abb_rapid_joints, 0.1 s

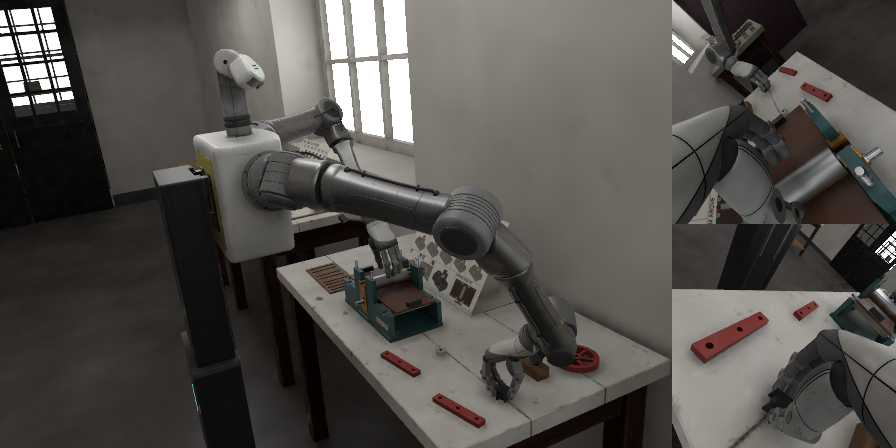R joints 59 66 -121 67 -20 57 30, 467 -445 22, 0 0 -100, -46 89 0, 16, tips 16 34 134, 24 66 135, 6 66 135, -11 65 132. L joints 90 49 -130 113 -45 -1 112, 447 69 153, 7 0 -100, 1 100 0, 54, tips 13 -16 134, 25 -86 135, 6 -86 135, -11 -86 132. Torso joints 855. Base. Camera -210 -1280 794, 34 89 -31, 92 -39 -11
T_ROB_R: MoveAbsJ [59.3,66.4,-120.9,67.0,-20.0,57.1,29.7], vmax, fine, tool0;
T_ROB_R: g_MoveTo 16.4;
T_ROB_R: Set_thumb [15.8,33.7,133.8];
T_ROB_R: Set_index [24.2,66.5,135.3];
T_ROB_R: Set_middle [6.3,66.2,134.7];
T_ROB_R: Set_ring [-11.0,65.2,132.0];
T_ROB_L: MoveAbsJ [89.6,49.1,-130.0,113.0,-45.3,-1.4,112.2], vmax, fine, tool0;
T_ROB_L: g_MoveTo 53.9;
T_ROB_L: Set_thumb [12.9,-15.8,133.7];
T_ROB_L: Set_index [24.6,-85.9,135.3];
T_ROB_L: Set_middle [6.5,-85.9,135.3];
T_ROB_L: Set_ring [-11.3,-86.2,131.6];
Set_torso [855.1];
Set_base [0.0,0.0,0.0];

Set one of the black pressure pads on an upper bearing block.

T_ROB_R: MoveAbsJ [61.1,68.3,-121.1,69.6,-21.2,57.1,31.1], vmax, fine, tool0;
T_ROB_R: g_MoveTo 1.4;
T_ROB_R: Set_thumb [18.8,60.8,122.8];
T_ROB_R: Set_index [22.5,51.0,129.5];
T_ROB_R: Set_middle [6.1,60.0,132.1];
T_ROB_R: Set_ring [-11.0,60.6,130.1];
T_ROB_L: MoveAbsJ [90.4,51.5,-130.8,114.8,-45.5,-1.6,112.1], vmax, fine, tool0;
T_ROB_L: g_MoveTo 54.1;
T_ROB_L: Set_thumb [13.2,-15.9,133.8];
T_ROB_L: Set_index [24.6,-86.0,135.1];
T_ROB_L: Set_middle [6.5,-85.8,135.3];
T_ROB_L: Set_ring [-11.4,-87.2,131.6];
